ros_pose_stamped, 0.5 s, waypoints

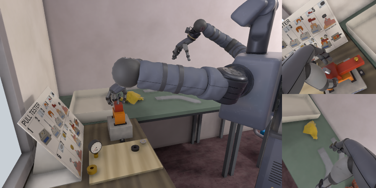R 500 -169 366, 0 0 -100, 100 0 0, 96, tips 15 -12 123, 21 106 124, 4 106 125, -13 107 122, -28 104 102. L 563 313 178, 13 -6 -99, -47 -88 -1, 47, tips 15 -16 124, 24 -78 126, 6 -77 125, -10 -41 64, -22 -40 58. Base. Camera -125 812 505, 68 -66 -32, -70 -71 -1
right_pose: {position: {x: 0.4999, y: -0.1692, z: 0.3656}, orientation: {x: -0.708, y: -0.707, z: 0.000, w: 0.000}}
right_gripper: {position: 0.0960}
right_thumb: {thumb_x: 0.0149, thumb_y: -0.0120, thumb_z: 0.1231}
right_index: {index_x: 0.0211, index_y: 0.1056, index_z: 0.1242}
right_middle: {middle_x: 0.0039, middle_y: 0.1063, middle_z: 0.1253}
right_ring: {ring_x: -0.0125, ring_y: 0.1067, ring_z: 0.1216}
right_little: {little_x: -0.0281, little_y: 0.1044, little_z: 0.1022}
left_pose: {position: {x: 0.5635, y: 0.3131, z: 0.1782}, orientation: {x: 0.967, y: -0.243, z: 0.072, w: 0.011}}
left_gripper: {position: 0.0466}
left_thumb: {thumb_x: 0.0153, thumb_y: -0.0158, thumb_z: 0.1245}
left_index: {index_x: 0.0235, index_y: -0.0778, index_z: 0.1258}
left_middle: {middle_x: 0.0061, middle_y: -0.0770, middle_z: 0.1253}
left_ring: {ring_x: -0.0102, ring_y: -0.0407, ring_z: 0.0643}
left_little: {little_x: -0.0220, little_y: -0.0396, little_z: 0.0582}
base: {forward: 0.0000, left: 0.0000, turn_left: 0.000}

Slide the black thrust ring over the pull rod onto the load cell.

right_pose: {position: {x: 0.4998, y: -0.1692, z: 0.3658}, orientation: {x: -0.708, y: -0.707, z: 0.000, w: 0.000}}
left_pose: {position: {x: 0.5629, y: 0.3136, z: 0.1994}, orientation: {x: 0.967, y: -0.243, z: 0.072, w: 0.011}}
left_gripper: {position: 0.0463}
left_thumb: {thumb_x: 0.0155, thumb_y: -0.0155, thumb_z: 0.1245}
left_index: {index_x: 0.0235, index_y: -0.0768, index_z: 0.1258}
left_middle: {middle_x: 0.0060, middle_y: -0.0764, middle_z: 0.1253}
left_ring: {ring_x: -0.0102, ring_y: -0.0407, ring_z: 0.0663}
left_little: {little_x: -0.0210, little_y: -0.0396, little_z: 0.0592}
